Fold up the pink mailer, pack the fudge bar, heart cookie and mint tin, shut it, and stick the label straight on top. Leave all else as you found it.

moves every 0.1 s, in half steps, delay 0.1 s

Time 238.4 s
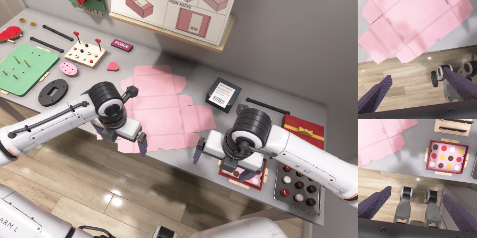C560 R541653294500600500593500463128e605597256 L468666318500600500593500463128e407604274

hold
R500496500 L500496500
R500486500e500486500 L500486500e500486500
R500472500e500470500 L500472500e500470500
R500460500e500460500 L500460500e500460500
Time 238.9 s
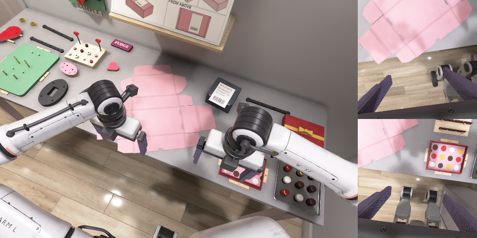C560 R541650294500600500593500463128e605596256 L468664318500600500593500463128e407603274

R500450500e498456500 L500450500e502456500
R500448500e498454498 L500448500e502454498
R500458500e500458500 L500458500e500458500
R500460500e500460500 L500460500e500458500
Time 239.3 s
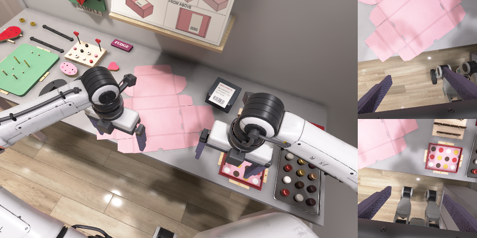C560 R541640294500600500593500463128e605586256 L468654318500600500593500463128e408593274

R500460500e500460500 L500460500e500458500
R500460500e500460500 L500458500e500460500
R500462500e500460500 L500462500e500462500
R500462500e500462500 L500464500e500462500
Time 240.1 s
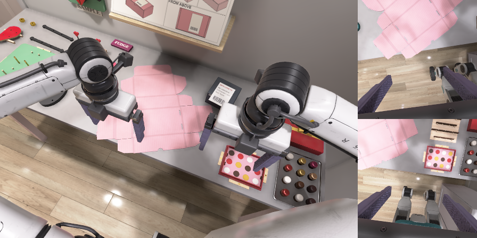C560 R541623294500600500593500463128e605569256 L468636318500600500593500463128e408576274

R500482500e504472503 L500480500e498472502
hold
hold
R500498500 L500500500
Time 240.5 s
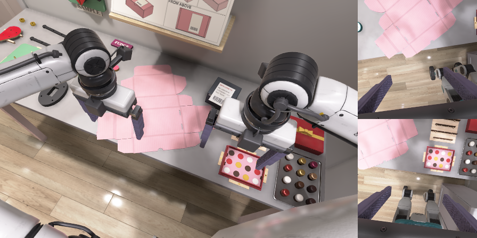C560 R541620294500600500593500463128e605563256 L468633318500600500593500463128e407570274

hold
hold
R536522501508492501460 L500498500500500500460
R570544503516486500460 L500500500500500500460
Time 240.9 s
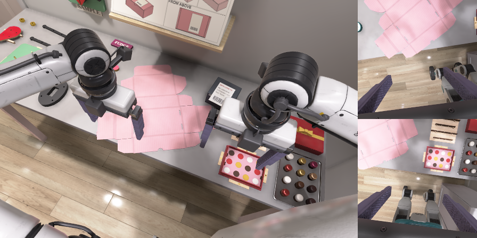C560 R542620294500600501593500463128e605563256 L468633318500600500593500463128e407570274

R585554501520484501460 L502498500500500500460
R583552501520482499500
R581552501518482498500 L500500500500500500460
R582552503519484496500 L500500500500500500464
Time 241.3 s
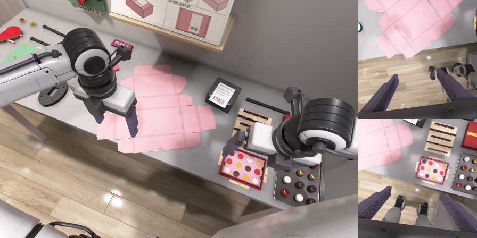C560 R560631295499599516597505476128e624569249 L468633318501600500593500463083e407570274

R584552503521484497500
R583550501521482497500e572540433
R581550501519484496460e564538428
R580550503519484494460
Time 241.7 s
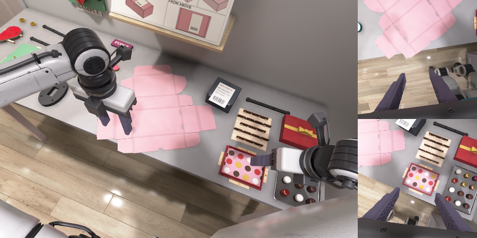C560 R578643295497595530599506490078e641579236 L468633318501600500593499463058e407570274

R582552503519484494460 L500500500
R583552501519484494460
R583552501519486492472
R574548502519488492500
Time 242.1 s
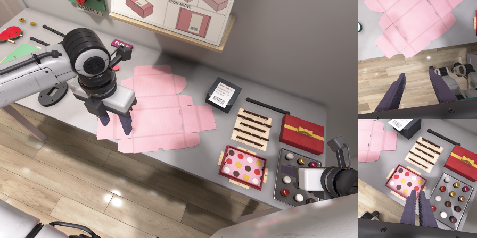C560 R596654296496590544600503503000e653589219 L469633318501600500593499463058e407571274

R546530500513492496500
hold
hold
hold
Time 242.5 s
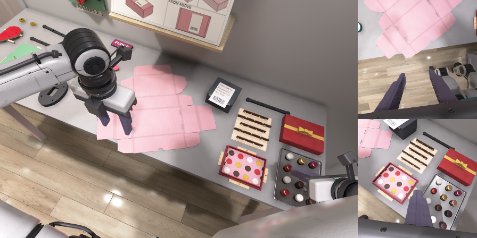C560 R604659296496586550600500508000e657595207 L468633318501600500593500463058e407571274

hold
hold
hold
L501502504502502498500
L505504511504504497500
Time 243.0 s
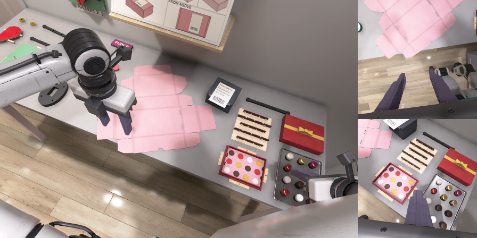C560 R604659296496587550600500508000e657595207 L468633318501600500593500463058e407571274

L510506517509506495500
L513508524513510492500
L518508531517514490500e489514494
L521508537522518489500e489514492
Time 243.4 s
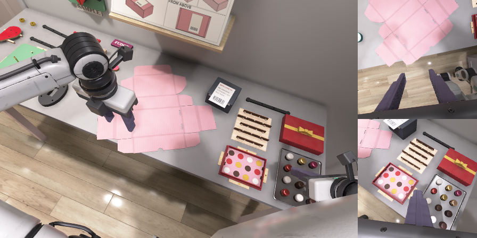C560 R604659296496587550600500508000e657595207 L471634322506600508590498457058e406573274

L529506542524522487500e487522494
L534502549528524484500e487530494
L539498554534528484500e485534494
L547490555541532483500e485538494
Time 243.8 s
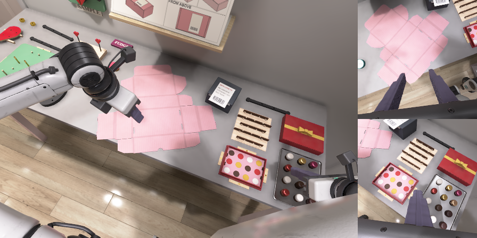C560 R604659296496587550600500508000e657595207 L477635332518595525582500442058e404577272

L555482556545536484500e485540494
L561472555551538485500e486548496
L568460551556540485500e486552496
L573446546562542486500e486558496
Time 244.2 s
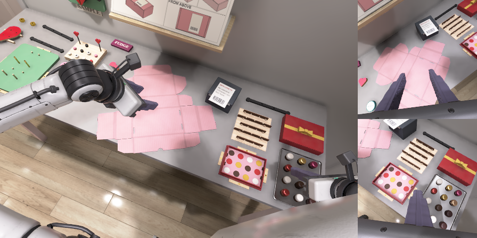C560 R604659296496587550600500508000e657595207 L489631344539579548563515424058e401585271

L576434536568544487500e490558497
L575426528574544490500
L570422518575540494500
L562426506575534498500
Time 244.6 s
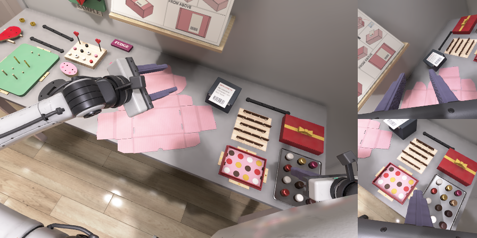C560 R604659296496587550600500508000e657595207 L505616351562545564540553425058e399597271

L553434497573530500500e505552505
L546440490570526503500
L540450485570524505500
L537458477568522507500e507542505
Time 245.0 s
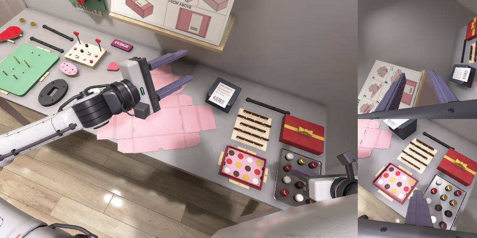C560 R604659296496587550600500508000e657595207 L516602350576511564524587456058e400606272

L537468469567520509500e507534505
L540474459567520511500
L541482449567522513500
L544492441567524515500
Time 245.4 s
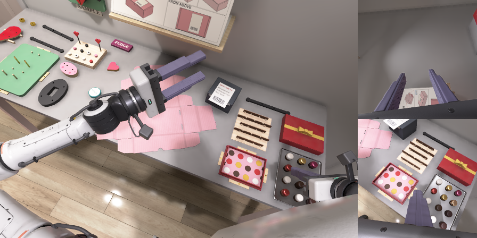C560 R604659296496587550600500508000e657595207 L525596342586487550513599502058e402615273

L548502432567524515500
L549514424564524517500e522536515
L549528420564526519500e520534515
L549544420564528521500e524530519
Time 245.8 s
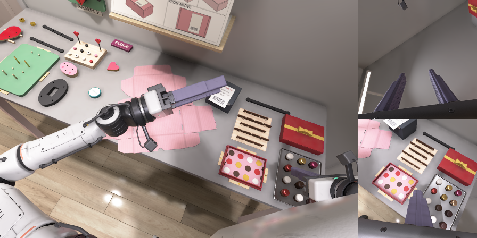C560 R604659296496587550600500508000e657595207 L536597327595480525506588548058e405623276

L547556420564528523500e526528520
L543570423561528526500e525524522
L538580426561528528500e529520524
L535590434559530530500e531518528
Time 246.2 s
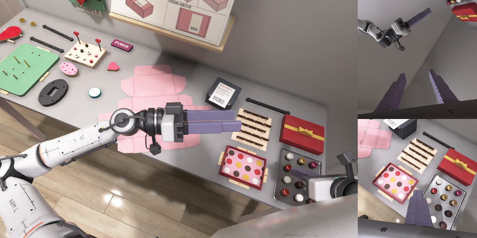C560 R604659296496587550600500508000e657595207 L546610310600493497507558582058e411629280

L530598443554530532500e534512531
L524602453550530535500e540508536
L519600464543530538500e543498542
L511592479535526539500
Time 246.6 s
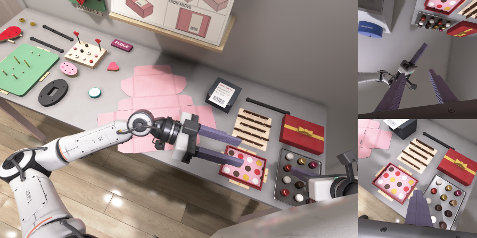C560 R604659296496587550600500508000e657595207 L552632298595522477518524595058e418633287

L503576494527520538500
L497560504521512537500e535476541
L492550511518508535500e529470536
L490542515516506532500e528472532
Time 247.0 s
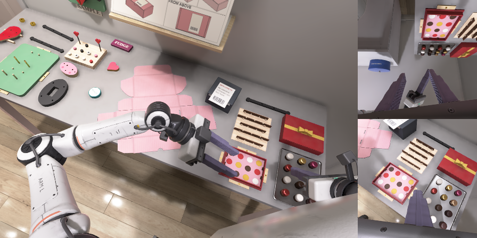C560 R604659296496587550600500508000e657595207 L553648297581552472526512596058e427630296

L487534518514504528500e527472528
L487530524515502526500e523472525
L486526526513500526500e521472523
L484520526513498524500e520476519
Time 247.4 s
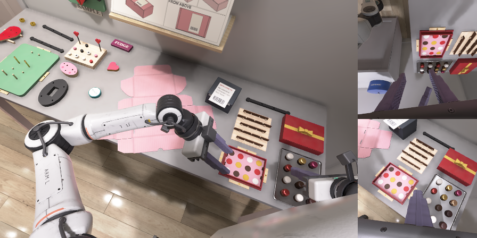C560 R604659296496587550600500508000e657595207 L550655302567571477526507596058e432624302

L485516524513498520500e516478514
L487514522510498517500e511482512
L489510521508496513500e511482510
L489508519509498511500
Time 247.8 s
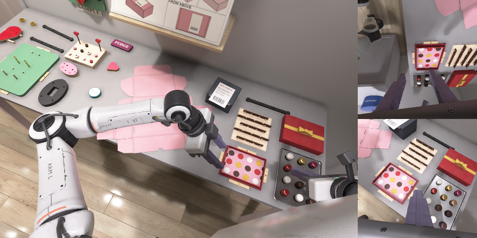C560 R604659296496587550600500508000e657595207 L547659307556581484524503597058e436619305

L492504513507498509500
L495502509
L497500504502500502500
hold
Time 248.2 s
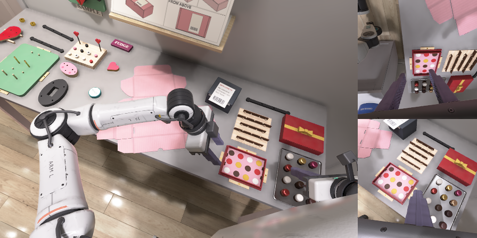C560 R604659296496587550600500508000e657595207 L545659310552585488522500597058e437617306

hold
hold
B500500501
B500500506
B500500513
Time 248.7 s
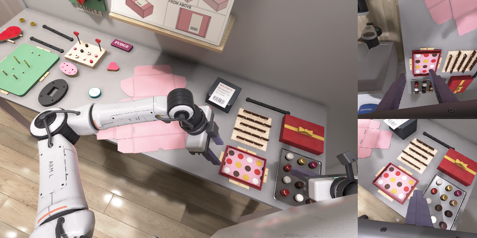C560 R603659296496587550600500508000e657595207 L545659310552585488522500597058e437617306

B500500521
B500500528
B500500535
R498500502 B500500542
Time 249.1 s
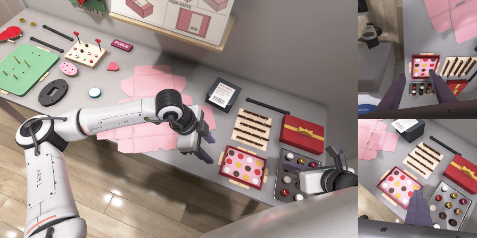C560 R597659302492587550599500515000e656595215 L537659311552585492515500599058e431617301

L498500500 B500500548
B500500554
B500500560
B500500565
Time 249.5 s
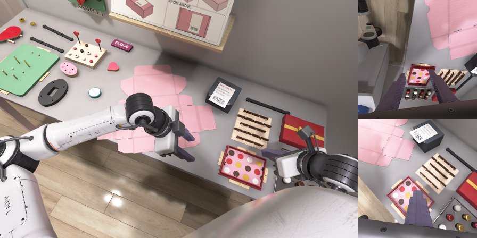C560 R581659312485587548595500530000e653595235 L521659312553585500500500600058e418617288

B500500569
R500500500500498500500 L498500500 B500500572
B500500576
B500500579
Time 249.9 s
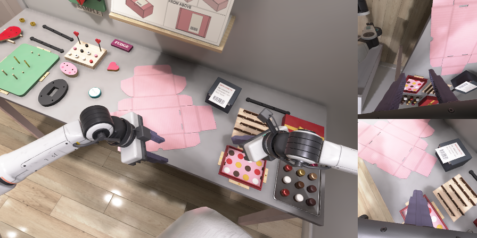C560 R556659323475587543587500550000e644595262 L497659310552585511479500598058e403617265

R498500500 L500500500500498500500 B500500581
B500500583
B500500584
B500500583
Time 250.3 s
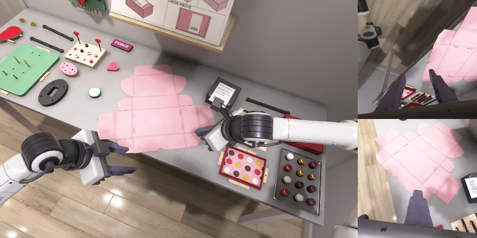C560 R525659328465587536571500570000e626595290 L472659301547585524455500589058e391617234

B500500582
B500500581
B500500580
B500500577
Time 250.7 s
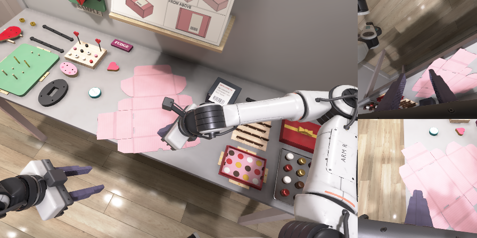C560 R494659325457587526552500586000e601595314 L449659286540585535434500575058e388617201

B500500574
B500500570
B500500566
B500500561
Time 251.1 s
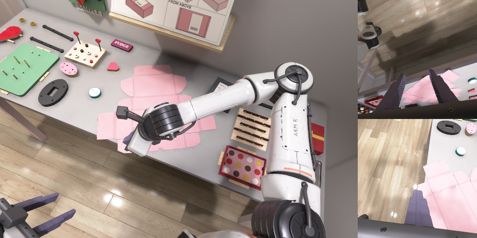C560 R468659316453587516532500595000e574595329 L433659268531585543419500559058e392617171

B500500556
B500500550
R502498502 L500500502 B500500543
B500500537
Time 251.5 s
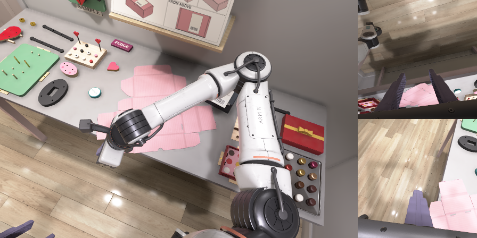C560 R450659306451587508515500599000e551595336 L423659253524585548410500544058e399617149

B500500530
B500500523
L502500500500502500500 B500500515
R502502500500502500500 L502500502 B500500508
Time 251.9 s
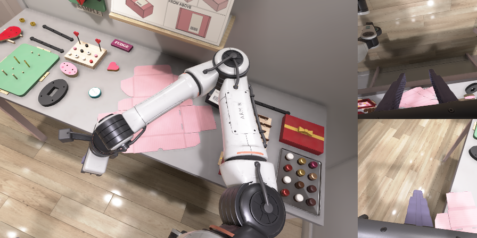C560 R442659300450587504507500600000e539595339 L419659244519585550407500537058e405617138

B503500502
B510500500
R500500502 B521500500
B533500500
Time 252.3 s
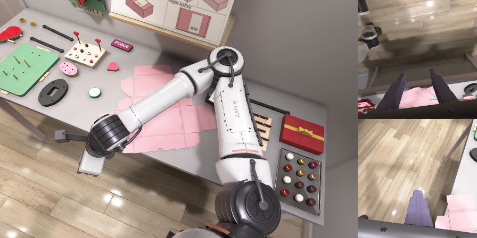C560 R439659301450587504507500600000e535595340 L417659245519585550407500537058e404617138

B543500500
B551500500
B557500500
B562500500
